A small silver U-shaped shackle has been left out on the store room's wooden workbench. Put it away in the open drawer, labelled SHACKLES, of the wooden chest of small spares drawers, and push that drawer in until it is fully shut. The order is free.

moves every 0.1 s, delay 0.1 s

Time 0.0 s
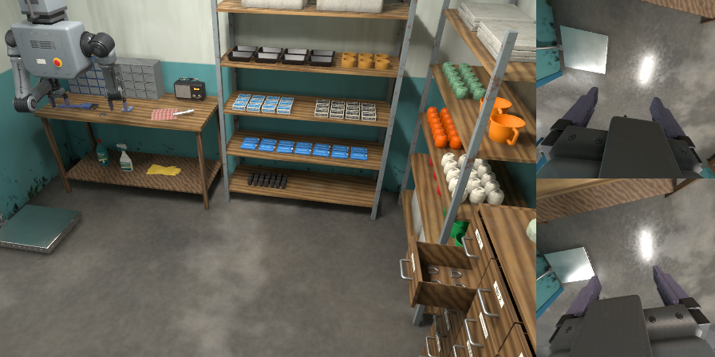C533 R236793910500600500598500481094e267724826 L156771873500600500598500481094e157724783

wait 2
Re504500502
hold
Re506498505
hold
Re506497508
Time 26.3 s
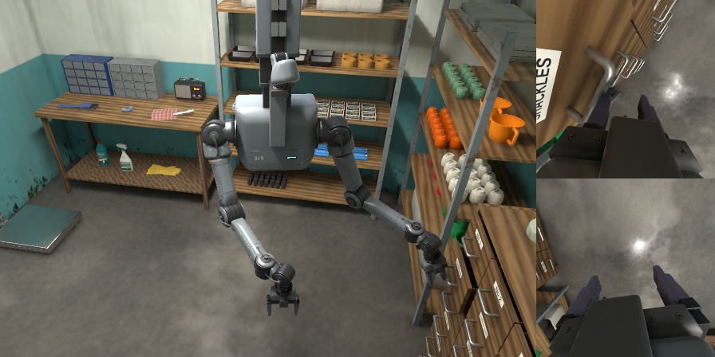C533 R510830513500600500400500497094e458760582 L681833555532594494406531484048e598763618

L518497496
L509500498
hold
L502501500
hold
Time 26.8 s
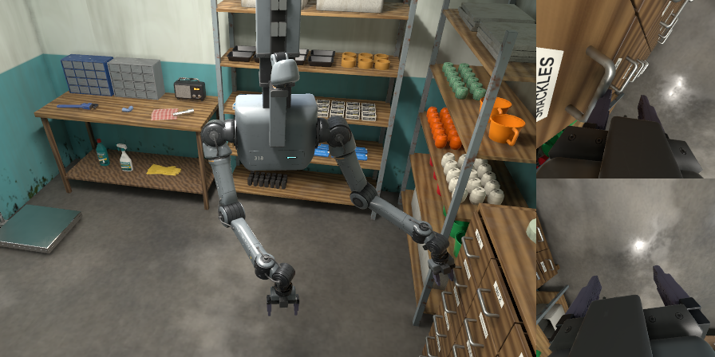C533 R510830513500600500400500497094e458760582 L688832554533594493407532483049e602760614

L500500500
L494498501
L487495503
L475494505
L466492506500500500540
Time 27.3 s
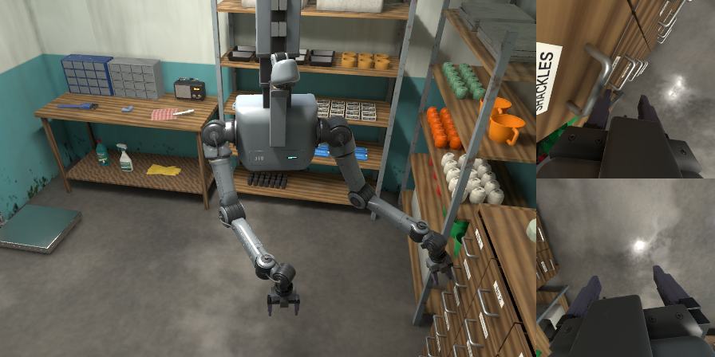C533 R511830512500600500400500497094e459760582 L684830555534594493407532483049e600761616

L461489508500500500540
L460488508500500500540
L461489508500500500540
L465490507500500500534
L474492505
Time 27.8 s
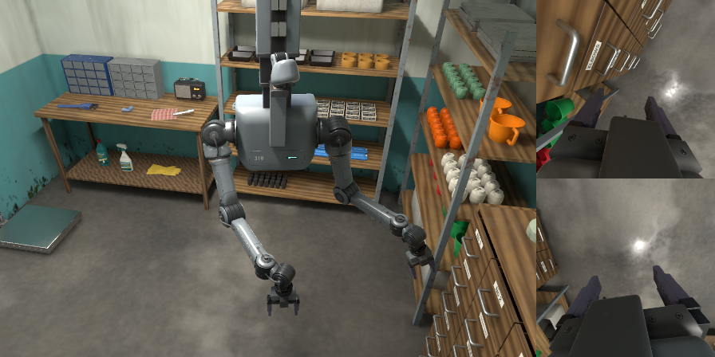C533 R510830512500600500400500497094e458760582 L663824559534594493407533483082e586766629

L482495503
L491497501
hold
hold
hold
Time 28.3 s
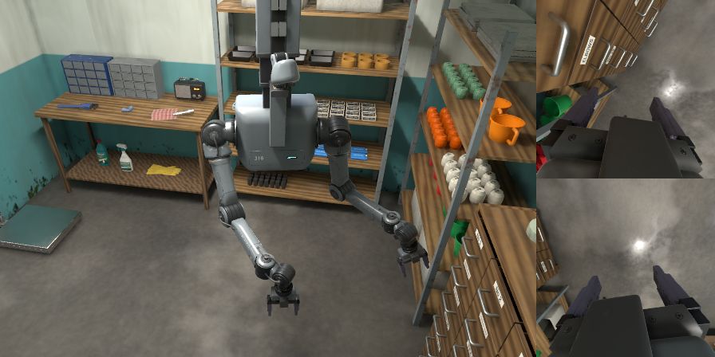C533 R510830512500600500400500497094e458760582 L656822560534594493407533483094e581766635

hold
hold
hold
hold
hold
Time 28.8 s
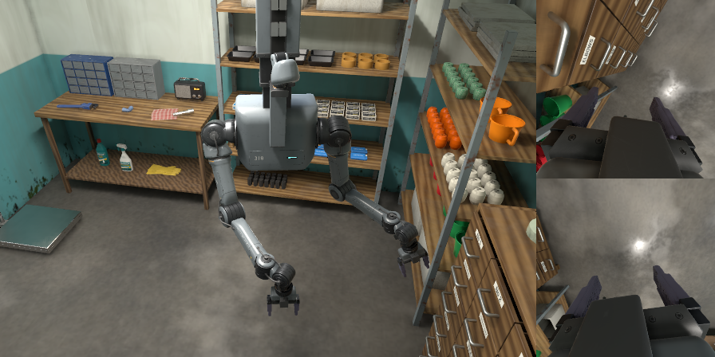C533 R510830513500600500400500497094e458760582 L656822560534594493407532483094e581766635

hold
hold
hold
hold
hold
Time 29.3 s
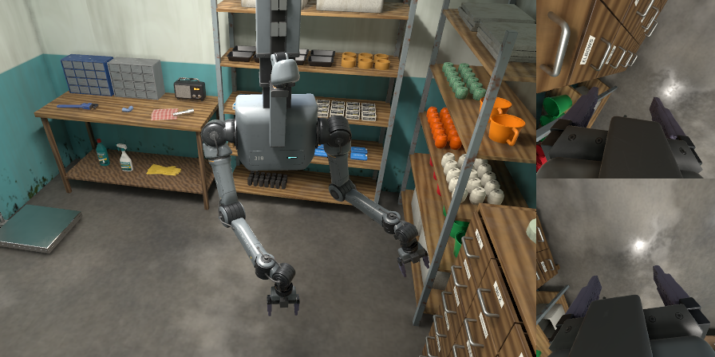C533 R510830512500600500400500497094e458760582 L656822560534594493407532483094e581766635

done
